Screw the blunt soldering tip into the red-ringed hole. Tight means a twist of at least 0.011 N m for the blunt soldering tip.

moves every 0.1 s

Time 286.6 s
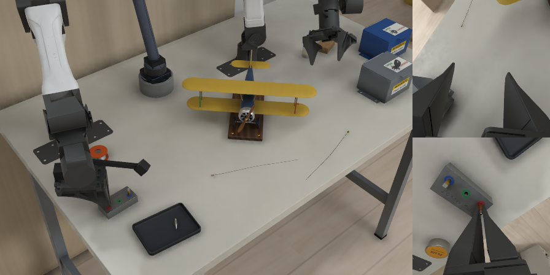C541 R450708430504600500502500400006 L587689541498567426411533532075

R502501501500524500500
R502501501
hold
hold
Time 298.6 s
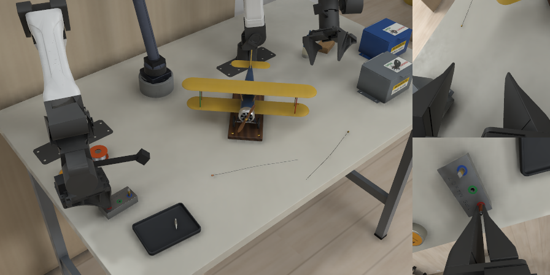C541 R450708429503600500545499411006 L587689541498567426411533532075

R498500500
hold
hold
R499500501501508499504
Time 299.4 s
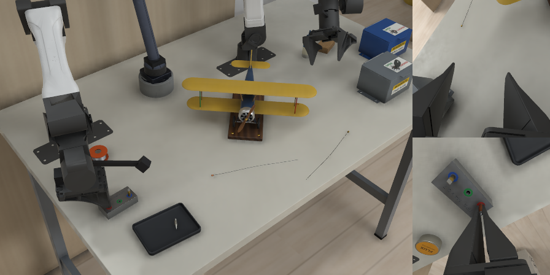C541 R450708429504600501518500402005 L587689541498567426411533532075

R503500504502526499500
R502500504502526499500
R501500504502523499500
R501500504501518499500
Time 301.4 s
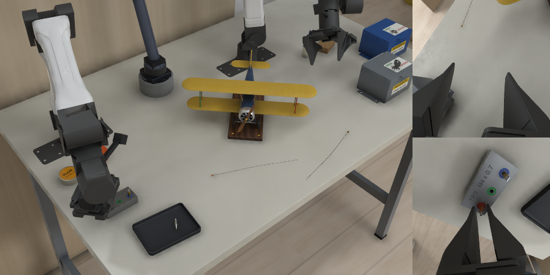C541 R450708430505600501599496489017 L587689541498567426411533532075

R503500501500459498500
hold
R503499500
hold
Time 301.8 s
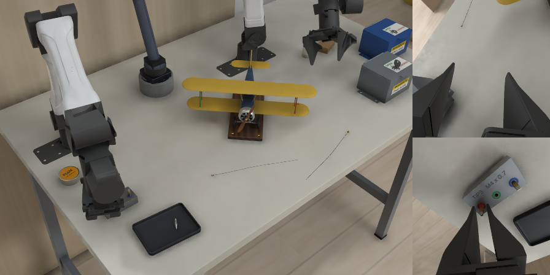C541 R450708430505600502599495514017 L587689541498567426411533532075

hold
R503500498501499501497
R502500497500501502496
hold
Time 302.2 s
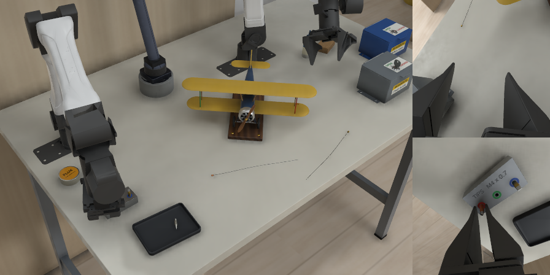C541 R450708430504600502599495515013 L587689541498567426411533532075

R502500498500502502497
hold
R502500498500501502497
hold
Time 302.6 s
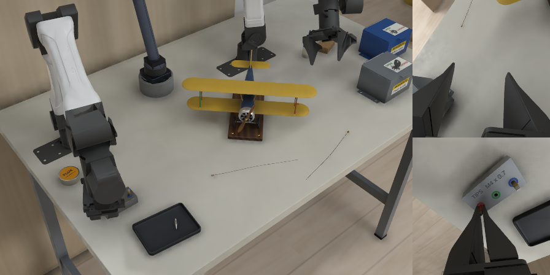C541 R450708430504600502599496514006 L587689541498567426411533532075

hold
R502500498500503501500
R503500497500508501500
R504498496500523500500
R505497495500540498500
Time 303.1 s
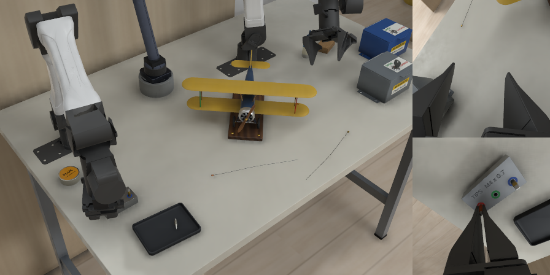C541 R450708430503600501600497508006 L587689541498567426411533532075

R506497494500558498500
R508498494501572497500
R507498494501581497500
R506498494502584497500
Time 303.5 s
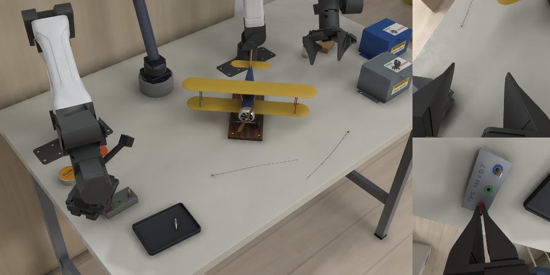C541 R450708429503600501591497458006 L587689541498567426411533532075

R504499495502580497500
R502499496502571497500
R500500497501554498500
R497500499500537500500
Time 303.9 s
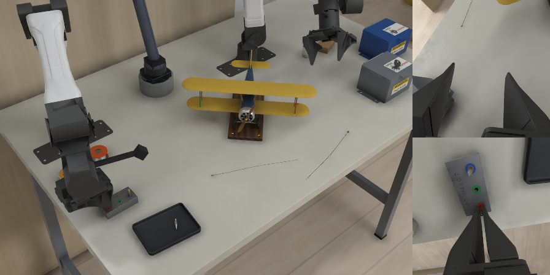C541 R450708429504600501558498419006 L587689541498567426411533532075

hold
hold
R497500502501510500497
R498499503502511500500
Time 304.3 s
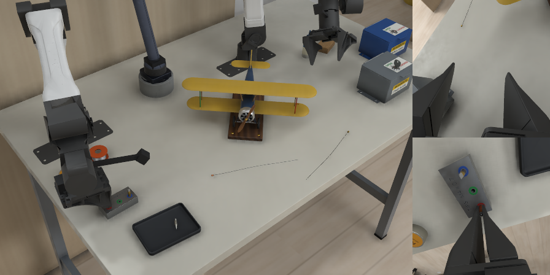C541 R450708429504600501544499410005 L587689541498567426411533532075

R499499502502515499500
R499499499501520499504
R499500499500523499500
R499500500500523499500
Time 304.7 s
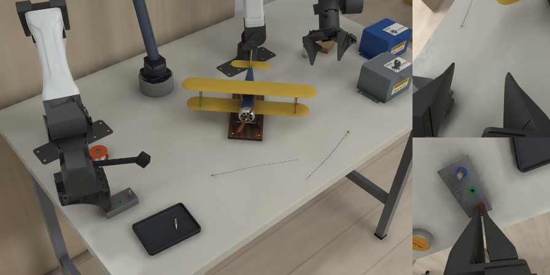C541 R450708429504600501535500406005 L587689541498567426411533532075

R499500500500519499500
R499500501
hold
hold
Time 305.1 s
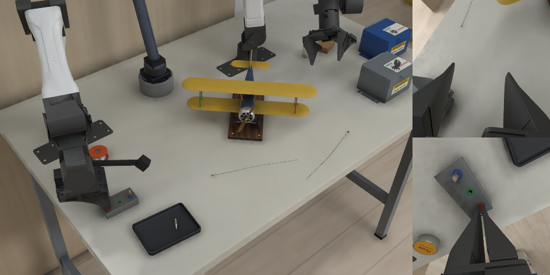C541 R450708429504600501523500403005 L587689541498567426411533532075

R499498504501502500525
R499493506502498500500
R500475504500496500500
R502456501496495498500
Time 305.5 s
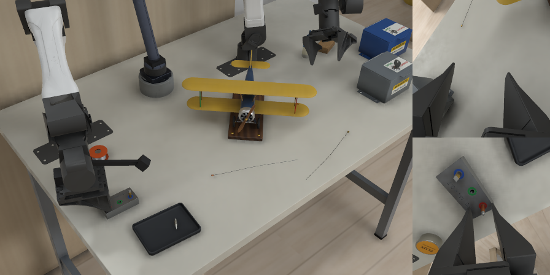C541 R450708430504600503522502403030 L587689541498567426411533532075

R506444491484494492500
R509438482471493486500
R510442482462493482500
R509450484459492480500
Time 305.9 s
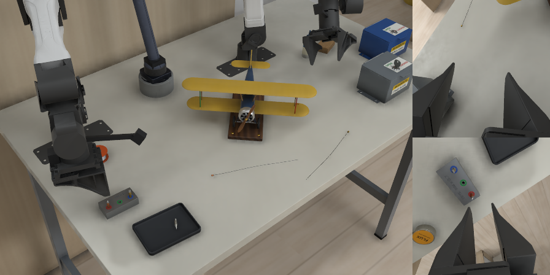C541 R451692427513597481526478406030 L587689541498567426411533532075

R508460486458492480500
R508465487458491481500
R509466486457492481500
R508467487458492482500
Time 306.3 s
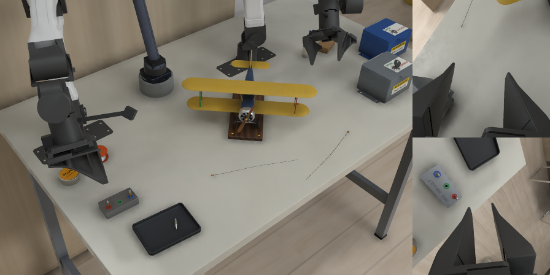C541 R452684426528583452524445420030 L587689541498567426411533532075

R507472489462493484500
R505479492468494486500
R503487495
R502494498485497493500
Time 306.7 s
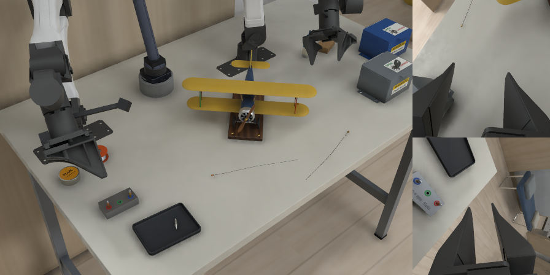C541 R452680425538566435520426436030 L587689541498567426411533532075

R501497499
hold
R501498499
hold
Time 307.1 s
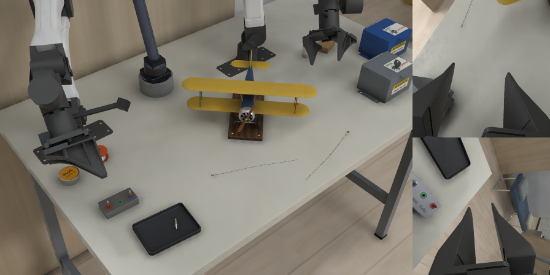C541 R452680425540561431518421441030 L587689541498567426411533532075

hold
hold
hold
hold
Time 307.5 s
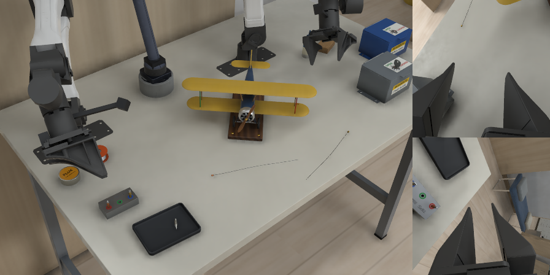C541 R453680425540560431518421441030 L587689541498567426411533532075

hold
hold
hold
hold
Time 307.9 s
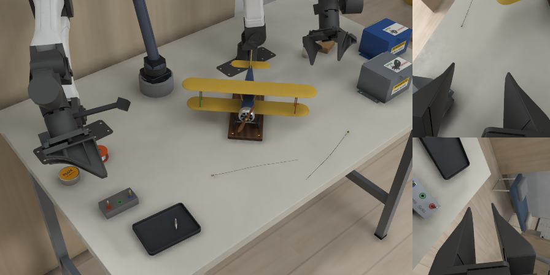C541 R453680425540560431518421441030 L587689541498567426411533532075

done
